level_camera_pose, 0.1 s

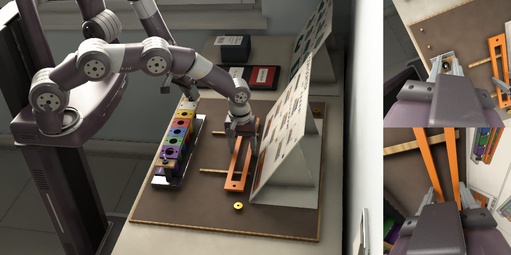R 37 1034 1224, 0 100 0, 97 0 -24, 57. L -116 945 1437, 24 94 24, 72 0 -69, 26. Base. Camera 1071, -7 60 80, 99 12 0
R509759556500600500597500476057 L471736609524594524572500431026 B500500500

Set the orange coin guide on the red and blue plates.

R509757556500600500597500476049 L476733612524594525572500431032
